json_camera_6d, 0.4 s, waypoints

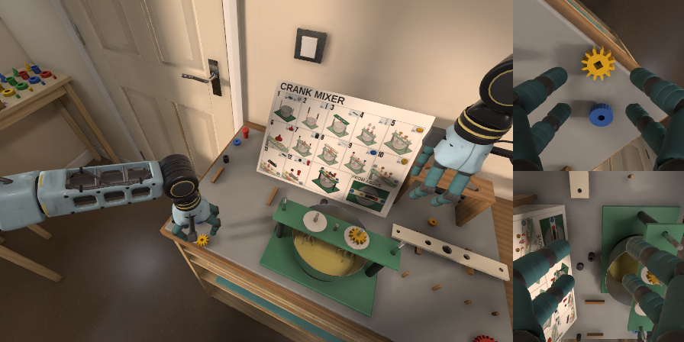R 332 27 472, -1 64 77, -41 70 -59, 46, tips 18 -31 131, 19 31 131, -19 31 131, -19 -31 131. L -153 152 644, 0 64 77, -97 18 -15, 52, tips 19 34 131, 19 -34 131, -19 -34 131, -19 34 131. Base. Head 0 50. Camera 1501, 0 -64 -77
{"right": {"position": [0.332, 0.027, 0.472], "rotation": [0.910, 0.320, -0.262, -0.414, 0.696, -0.587], "gripper": 0.046, "thumb": [0.018, -0.031, 0.131], "index": [0.019, 0.031, 0.131], "middle": [-0.019, 0.031, 0.131], "ring": [-0.019, -0.031, 0.131]}, "left": {"position": [-0.153, 0.152, 0.644], "rotation": [0.233, 0.745, -0.625, -0.973, 0.179, -0.149], "gripper": 0.052, "thumb": [0.019, 0.034, 0.131], "index": [0.019, -0.034, 0.131], "middle": [-0.019, -0.034, 0.131], "ring": [-0.019, 0.034, 0.131]}, "base": [0.000, 0.000, 0.000], "head": [0.002, 0.873]}

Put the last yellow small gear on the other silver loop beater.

{"right": {"position": [0.333, 0.026, 0.472], "rotation": [0.910, 0.319, -0.264, -0.414, 0.697, -0.585], "gripper": 0.046, "thumb": [0.018, -0.032, 0.131], "index": [0.019, 0.032, 0.131], "middle": [-0.019, 0.031, 0.131], "ring": [-0.019, -0.031, 0.131]}, "left": {"position": [-0.151, 0.154, 0.645], "rotation": [0.244, 0.742, -0.625, -0.970, 0.186, -0.157], "gripper": 0.053, "thumb": [0.019, 0.034, 0.131], "index": [0.019, -0.035, 0.131], "middle": [-0.019, -0.035, 0.131], "ring": [-0.019, 0.035, 0.131]}, "base": [0.000, 0.000, 0.000], "head": [0.003, 0.873]}
